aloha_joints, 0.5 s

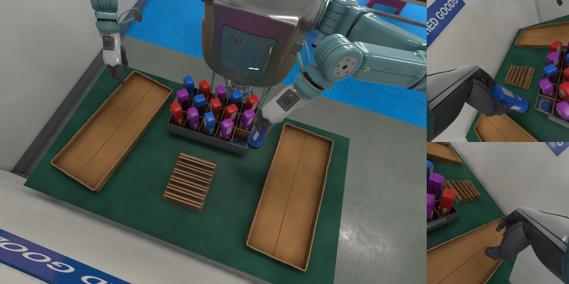R joints 63 98 -51 132 82 -55 23, 403 -364 1030, 1 0 -100, 96 27 0, 30, tips 16 16 124, 15 78 125, 7 44 74. L joints 118 49 -87 116 91 -73 39, 464 139 1126, -8 1 -100, -85 53 8, 22, tips 15 -21 124, 15 -72 125, 7 -45 63. Torso joints 294. Base. Camera 777 69 1642, -37 -9 -93, -34 94 5
[2.054, 0.852, -1.521, 2.016, 1.591, -1.276, 0.674, 0.23, 0.015, -0.021, 0.124, 0.015, -0.072, 0.125, 0.007, -0.045, 0.063, 1.102, 1.718, -0.892, 2.298, 1.439, -0.966, 0.409, 0.31, 0.016, 0.016, 0.124, 0.015, 0.078, 0.125, 0.007, 0.044, 0.074, 0.294, 0.000, 0.000, 0.000]

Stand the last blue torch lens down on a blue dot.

[1.987, 0.794, -1.521, 2.173, 1.539, -1.211, 0.782, 0.07, 0.016, -0.036, 0.121, 0.017, -0.058, 0.122, 0.007, -0.044, 0.063, 1.100, 1.730, -0.896, 2.290, 1.443, -0.961, 0.403, 0.31, 0.016, 0.016, 0.124, 0.015, 0.078, 0.125, 0.007, 0.044, 0.074, 0.295, 0.000, 0.000, 0.000]
